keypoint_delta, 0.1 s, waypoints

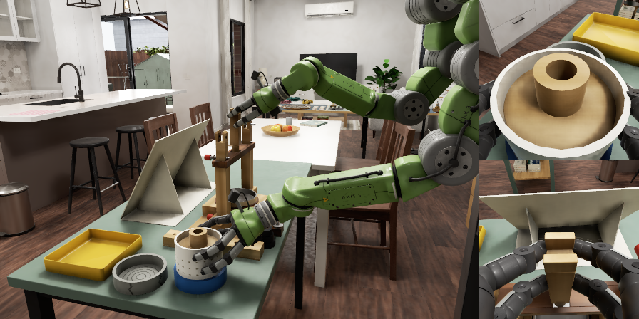R -13 168 1084, -79 53 30, 35 -1 94, 17, tips 18 -16 146, 18 18 146, -18 17 146, -18 -16 146. L -93 405 716, -89 43 -16, -17 0 98, 96, tips 18 57 148, 18 -55 147, -18 -55 147, -18 57 147. Base. Camera 479, 0 26 96, 100 2 0

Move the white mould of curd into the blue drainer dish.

R501500500504499513495499486t500525487i500462477m500464480r500535480 L502509500501497485496497514t500473500i500546493m500544495r500454494 B500500500
